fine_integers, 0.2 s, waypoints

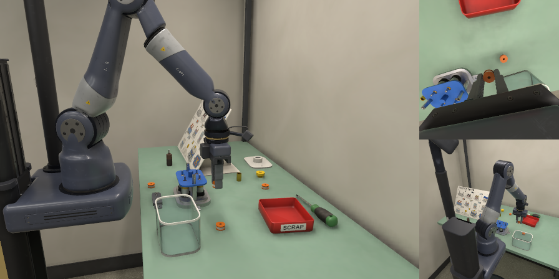R 415 -109 937, 0 -1 -100, 0 -100 1, 25. Base. Camera 213 -859 1276, 23 94 -27, 97 -23 0
41473,-10898,93710,31363,-30,63,2480,0,0,0

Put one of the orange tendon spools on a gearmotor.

39475,-5878,94871,31434,-29,25,0,5,4,-2
